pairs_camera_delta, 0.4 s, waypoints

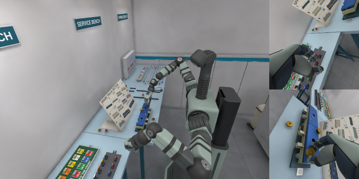R 127 129 1331, 6 88 48, -71 37 -60, 16, tips 11 24 104, 19 53 106, 4 52 105, -9 34 50. L -12 342 817, 6 88 48, 76 27 -59, 24, tips 13 -21 104, 19 -57 105, 5 -57 105, -8 -34 55. Base. Camera 842, -6 -88 -48

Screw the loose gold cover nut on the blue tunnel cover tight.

R: position x=+1 y=+1 z=-1 rotation rx=+3.4 ry=+42.4 rz=+22.8 grip=-15 thumb thumb_x=+5 thumb_y=+21 thumb_z=-7 index index_x=-2 index_y=-12 index_z=-4 middle middle_x=+0 middle_y=-9 middle_z=-4 ring ring_x=+0 ring_y=+1 ring_z=-2 | L: position x=+0 y=+0 z=+0 grip=+1 thumb thumb_x=+0 thumb_y=+0 thumb_z=+0 index index_x=+0 index_y=+0 index_z=+0 middle middle_x=+0 middle_y=+0 middle_z=-1 ring ring_x=+0 ring_y=+0 ring_z=+0
